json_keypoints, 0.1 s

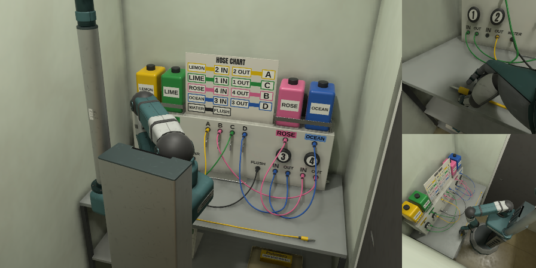R 304 336 21, -12 58 -81, 98 19 -1, 21, tips 15 22 124, 15 72 125, 6 43 74. Base. Camera -816 -519 1072, 80 39 -45, 45 -90 1
{"arm": {"points": [318.3, 267.0, 118.3, 284.3, 332.5, 21.5, 324.6, 340.2, 21.2], "thumb": [15.4, 21.8, 124.1], "index": [15.5, 72.2, 125.3], "middle": [6.2, 43.4, 74.1]}, "base": [0.0, 0.0, 0.000]}

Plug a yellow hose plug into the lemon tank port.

{"arm": {"points": [317.7, 265.8, 110.2, 286.2, 331.7, 13.3, 321.9, 338.5, 13.1], "thumb": [15.2, 24.7, 124.2], "index": [15.4, 69.1, 125.3], "middle": [6.2, 43.6, 73.5]}, "base": [0.2, 0.0, 0.001]}
